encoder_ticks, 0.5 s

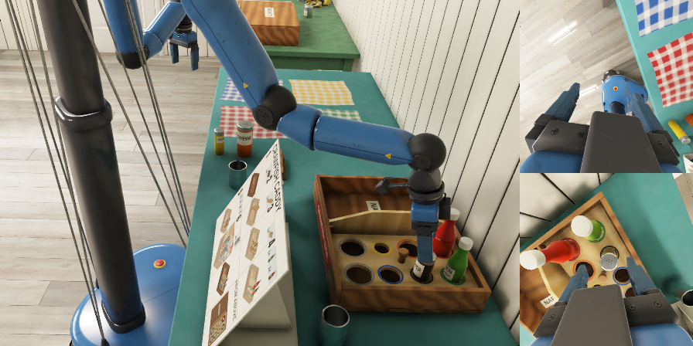R joints 63 31 64 2 -80 -6, 360 -737 144, 14 -20 -97, -84 -55 -1, 72. L joints 32 0 113 0 -113 -15, 370 399 167, 0 0 -100, 30 -95 0, 94. Torso joints 801. Base. Camera -358 -1095 799, 49 66 -57, 82 -57 4
2759,2396,2778,2071,1133,1981,72,2418,2047,3331,2047,765,1875,94,801,0,0,2048

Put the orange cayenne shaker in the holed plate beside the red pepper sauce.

2659,2282,3025,2066,1000,2000,75,2418,2046,3332,2048,764,1874,94,801,0,0,2048
